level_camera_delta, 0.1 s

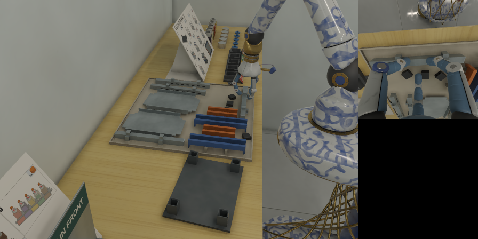R 280 687 1245, -1 100 0, -71 0 -70, 40, tips 0 -28 146, 24 14 147, -24 14 147. Base. Camera 749, 0 55 84, 100 0 0

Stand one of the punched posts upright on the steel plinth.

R500507499500500500501t500500500i500500500m500500500 B500500500
